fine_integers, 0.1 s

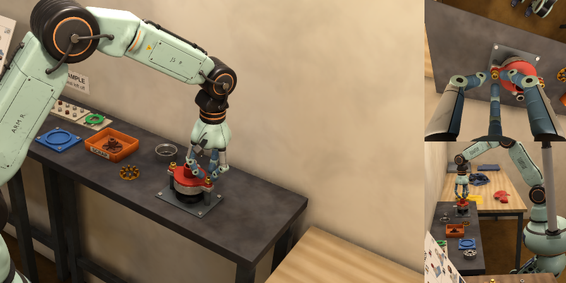R 477 -114 103, -1 0 -100, 3 100 0, 20, tips 0 -18 147, 16 9 147, -16 9 146. Base. Camera -273 -872 855, 60 60 -53, 73 -68 5
47718,-11434,10274,-543,-31357,-2,1962,0,-1754,14666,1575,880,14700,-1562,865,14609,0,0,0

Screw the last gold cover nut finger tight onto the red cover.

47724,-11441,10220,7224,-30523,24,1959,0,-1740,14672,1527,879,14653,-1517,858,14603,-20,7,0
